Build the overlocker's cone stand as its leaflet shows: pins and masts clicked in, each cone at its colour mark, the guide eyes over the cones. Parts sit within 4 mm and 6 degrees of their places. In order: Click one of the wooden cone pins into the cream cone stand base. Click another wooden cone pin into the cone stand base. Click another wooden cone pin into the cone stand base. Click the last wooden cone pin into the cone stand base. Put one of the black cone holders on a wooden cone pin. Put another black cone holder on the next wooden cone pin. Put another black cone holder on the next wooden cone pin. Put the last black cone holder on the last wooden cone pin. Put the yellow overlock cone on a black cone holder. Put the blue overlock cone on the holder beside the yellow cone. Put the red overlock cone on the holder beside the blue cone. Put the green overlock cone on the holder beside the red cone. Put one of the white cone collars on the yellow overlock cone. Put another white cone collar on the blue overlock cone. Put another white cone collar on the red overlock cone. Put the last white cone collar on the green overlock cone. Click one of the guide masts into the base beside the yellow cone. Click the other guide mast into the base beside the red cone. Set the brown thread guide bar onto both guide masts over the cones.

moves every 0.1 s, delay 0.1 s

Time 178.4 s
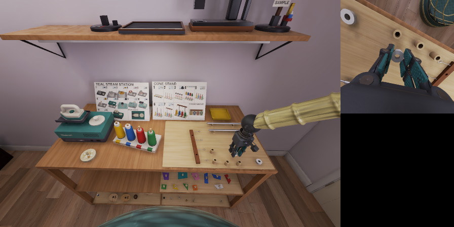C541 R592663359500600500401500486027e650518300

R452479512500502500500e471484522
R451483512500502501500e469487525
R450486512500502501500e467490526
R449488513500502501500e466492526
R449489513500502500500e465493525
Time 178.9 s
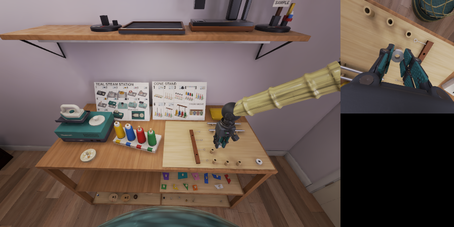C541 R566652365500600499401500490027e633509312

R449490512501502500500e464494524
R450490512501503501500
R450489513500503501500
R449489513500502501500e464497519
R449489513500502501500e465499518
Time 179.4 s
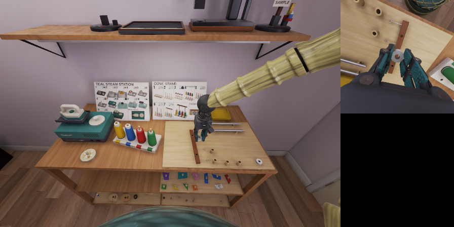C541 R537646371500600499400500495027e612504325

R449489513501502500500e463499517
R449489512501502500500
R449490512500502501500
R450490513500502501500e464502514
R450490513501502501500e464503513
